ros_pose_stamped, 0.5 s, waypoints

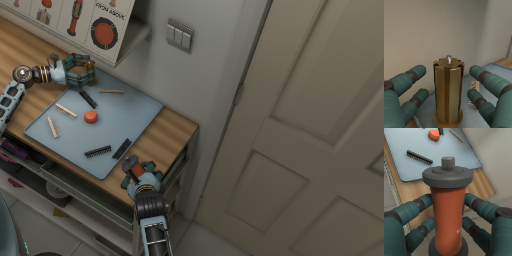R 471 20 154, 29 71 -64, 90 2 43, 34, tips 19 -25 130, 19 25 131, -19 25 130, -19 -24 130. L 530 523 77, 98 -21 -5, -21 -98 0, 55, tips 19 36 131, 19 -36 131, -19 -36 131, -19 36 131. Base. Camera 178 -460 1213, 40 42 -81, 84 -53 13
right_pose: {position: {x: 0.4708, y: 0.0198, z: 0.1541}, orientation: {x: -0.570, y: -0.704, z: -0.405, w: 0.124}}
right_gripper: {position: 0.0339}
right_thumb: {thumb_x: 0.0186, thumb_y: -0.0246, thumb_z: 0.1301}
right_index: {index_x: 0.0186, index_y: 0.0255, index_z: 0.1305}
right_middle: {middle_x: -0.0186, middle_y: 0.0246, middle_z: 0.1304}
right_ring: {ring_x: -0.0186, ring_y: -0.0241, ring_z: 0.1304}
left_pose: {position: {x: 0.5302, y: 0.5230, z: 0.0775}, orientation: {x: 0.720, y: -0.076, z: 0.686, w: 0.072}}
left_gripper: {position: 0.0554}
left_thumb: {thumb_x: 0.0188, thumb_y: 0.0355, thumb_z: 0.1306}
left_index: {index_x: 0.0186, index_y: -0.0361, index_z: 0.1308}
left_middle: {middle_x: -0.0186, middle_y: -0.0356, middle_z: 0.1309}
left_ring: {ring_x: -0.0186, ring_y: 0.0359, ring_z: 0.1308}
base: {forward: 0.0000, left: 0.0000, turn_left: 0.000}

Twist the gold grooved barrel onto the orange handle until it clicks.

right_pose: {position: {x: 0.4715, y: 0.0200, z: 0.1554}, orientation: {x: -0.571, y: -0.706, z: -0.402, w: 0.122}}
right_gripper: {position: 0.0198}
right_thumb: {thumb_x: 0.0186, thumb_y: 0.0048, thumb_z: 0.1179}
right_index: {index_x: 0.0186, index_y: -0.0211, index_z: 0.0987}
right_middle: {middle_x: -0.0186, middle_y: -0.0211, middle_z: 0.1006}
right_ring: {ring_x: -0.0186, ring_y: 0.0202, ring_z: 0.1043}
left_pose: {position: {x: 0.5293, y: 0.5226, z: 0.0786}, orientation: {x: 0.722, y: -0.075, z: 0.684, w: 0.076}}
left_gripper: {position: 0.0204}
left_thumb: {thumb_x: 0.0188, thumb_y: 0.0216, thumb_z: 0.1298}
left_index: {index_x: 0.0186, index_y: -0.0192, index_z: 0.1289}
left_middle: {middle_x: -0.0186, middle_y: -0.0187, middle_z: 0.1291}
left_ring: {ring_x: -0.0186, ring_y: 0.0190, ring_z: 0.1290}
base: {forward: 0.0000, left: -0.0002, turn_left: 0.000}
